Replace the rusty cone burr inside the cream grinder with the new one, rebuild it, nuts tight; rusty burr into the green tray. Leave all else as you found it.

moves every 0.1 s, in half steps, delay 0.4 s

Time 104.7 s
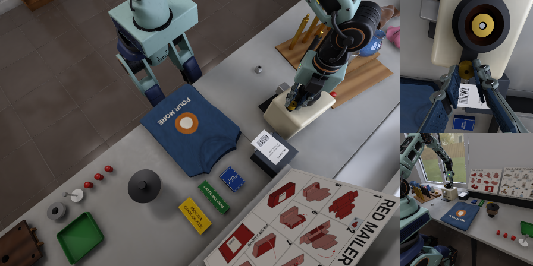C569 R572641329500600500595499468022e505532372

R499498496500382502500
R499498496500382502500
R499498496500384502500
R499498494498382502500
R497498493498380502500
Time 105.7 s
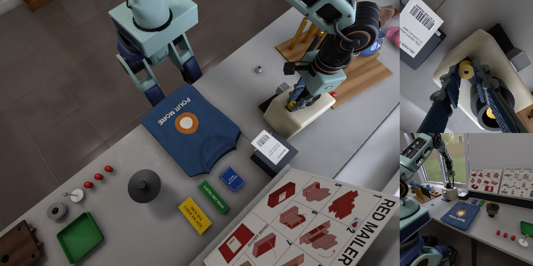C569 R573641330500600501467499594022e496537358

R497498491500382502500
R497498491498380502500
R497498491498390502510e486522476
R497498491498432502500e491518482
R497498491498476502500e497506495
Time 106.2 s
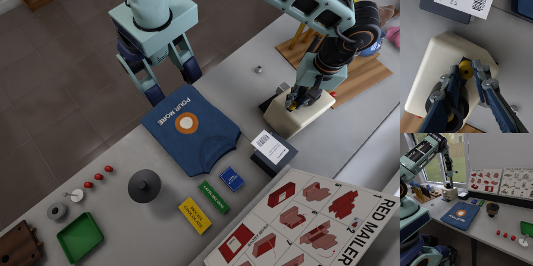C569 R573641330500600501401500511022e492542351

Re500500502
R498502502500508500500
R498502502500550500500
R500502500500594500500
R502500500500616498500
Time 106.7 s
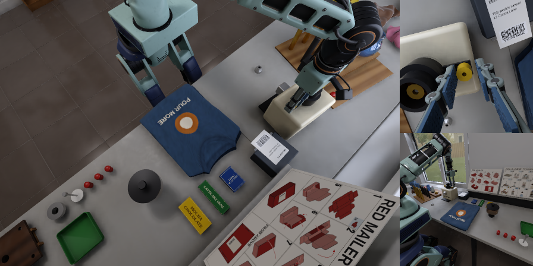C569 R572640329500600500421500439033e490546347

R502498502500618498500
R500500502500618500500
R502500500500618500500
R500500502500618498500
R500498502500620498500e511484520
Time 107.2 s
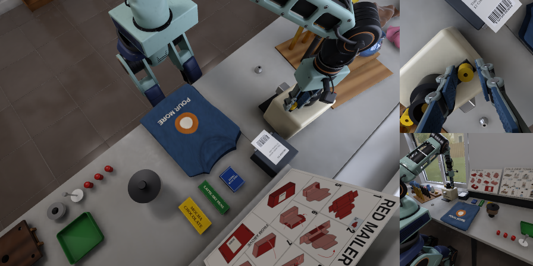C569 R572641329500600500400500494032e491543350

R500498500500618500500
R500500500500620500500
R500500502500618500500
R500500502500616498500
R502500500500616498500
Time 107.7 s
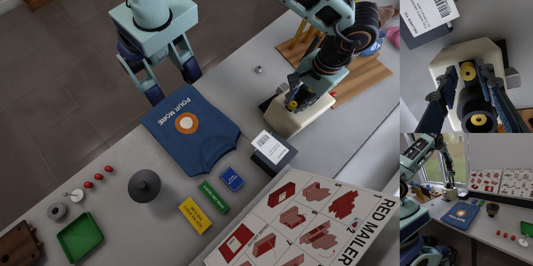C569 R572641329500600501450500587032e495537357

R500500500500616500500
R500500500500618500500
R500500500500620500500e515494523
R502500502500616500500
R502500500500620500500
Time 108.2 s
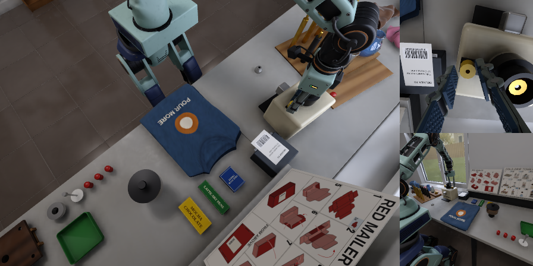C569 R572641329501600500557499582032e500534364

R502500500500618500500
R500500500500616500500
R498500502500616500500
R500500502498612500500
R500500502498570500500
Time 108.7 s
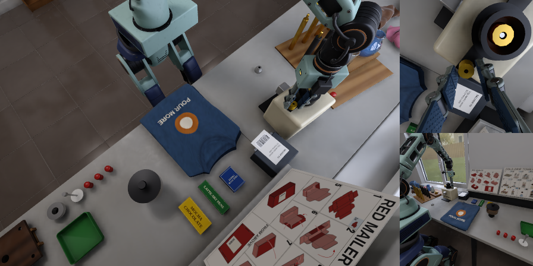C569 R572641329500600500599500485032e505532371

R500500500500522500500
hold
R500500500500500500500
hold
R500500500
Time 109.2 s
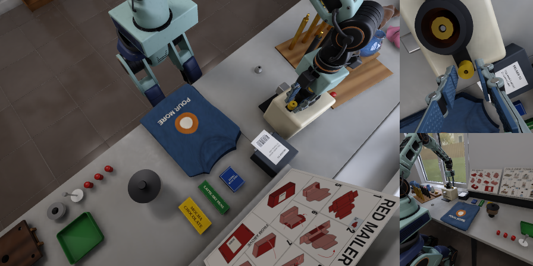C569 R572641329500600499544500410032e509532378

R500500500500500500478
hold
R500500500
hold
hold
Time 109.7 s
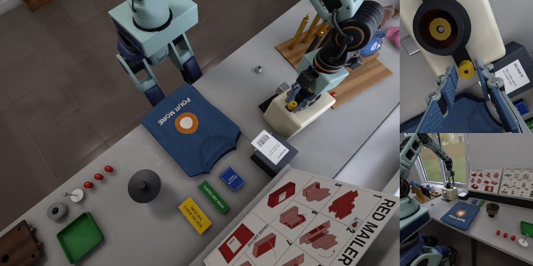C569 R572640329500600500543500410032e509532378

hold
R500500498500490500500
R500500498500450500500
R500500498500406500500
R500500498500386500500e478500470
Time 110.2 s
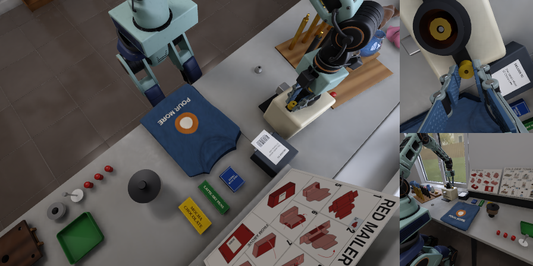C569 R572641329500600500542500409022e509532378

R498500498500382500500
R498500498500382500500
R498500498500382500500
R499500496500382500500
R499500496500382502500
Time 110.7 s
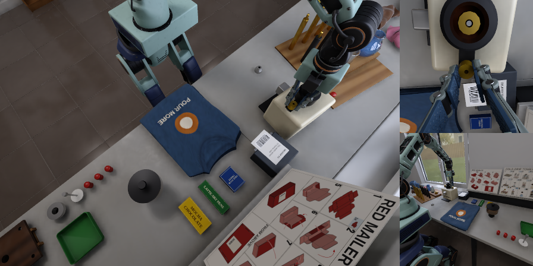C569 R572641329500600500579500439022e506532374

R499500496500380502500e479510468
R499500496500382502500
R499500496500382502500
R499500496500382502500
R497500493500382500500
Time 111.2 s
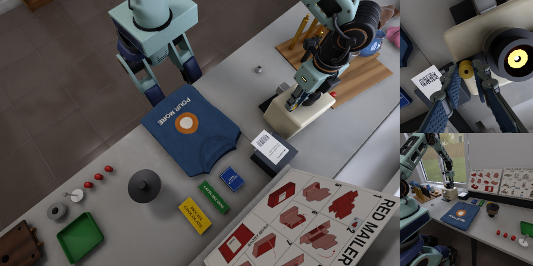C569 R572641330500600500584500555022e502533367

R497500493500382500500
R497500493498380502500e482518471
R497500493498380502500
R497500493500380502500
R497500493500384502500
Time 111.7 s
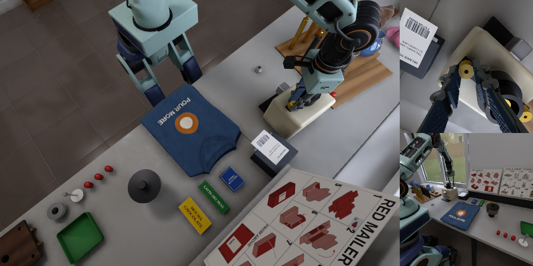C569 R573640330500600501488499599022e497536359

R497500491500382502500
R497500491500382502500
R497500491500384502500e484524475
R497500491498392502510e486524476
R497500491498432502500e492514487
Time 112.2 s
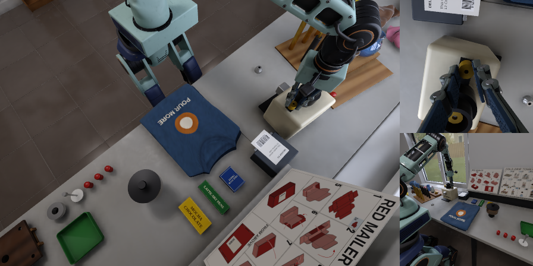C569 R573640330500600501405500532022e493541352

R497502493500474502500
R498502500
R498502500500508500500
R498500502500550500500
R500500502500596498500
